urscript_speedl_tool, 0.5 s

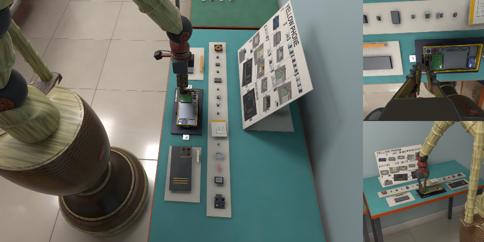R -23 782 618, 0 100 0, -7 0 -100, 14. Base. Camera 835, -3 86 50, 100 3 0

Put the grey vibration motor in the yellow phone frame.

speedl(in_tool([0.055, 0.020, -0.037, 0.00, 0.00, -0.57]), a=5)
rq_move(210)
set_base([0.000, 0.000, 0.000])
